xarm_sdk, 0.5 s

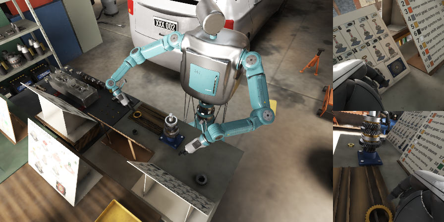R 415 -390 85, -39 31 -87, 63 78 0, 40, tips 15 9 124, 15 85 126, 6 43 74. L 543 122 132, -12 -41 -90, -96 28 0, 55, tips 16 1 125, 15 -95 126, 6 -43 74. Base. Camera 1075 396 1105, -54 -40 -74, -56 83 -4
right.set_servo_cartesian([415.4, -389.7, 85.0, -180.0, -30.1, 141.2])
right.set_gripper_position(358)
right.move_thumb(15.1, 8.6, 124.5)
right.move_index(15.0, 84.8, 125.5)
right.move_middle(6.5, 43.4, 74.0)
left.set_servo_cartesian([543.0, 121.9, 131.6, -179.8, -25.2, -106.4])
left.set_gripper_position(491)
left.move_thumb(15.7, 1.2, 124.6)
left.move_index(15.3, -95.0, 125.6)
left.move_middle(6.1, -43.5, 74.0)
base.move(0.0, 0.0, 0.0)

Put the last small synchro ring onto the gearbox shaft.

right.set_servo_cartesian([421.5, -372.0, 65.7, -179.8, -30.0, 141.0])
right.set_gripper_position(357)
right.move_thumb(15.2, 8.4, 124.5)
right.move_index(15.1, 84.6, 125.6)
right.move_middle(6.5, 43.4, 74.1)
left.set_servo_cartesian([542.9, 121.5, 131.9, -179.8, -25.2, -106.4])
left.set_gripper_position(494)
left.move_thumb(15.6, 1.2, 124.5)
left.move_index(15.3, -94.8, 125.6)
left.move_middle(6.1, -43.5, 74.1)
base.move(0.0, -0.1, 0.0)
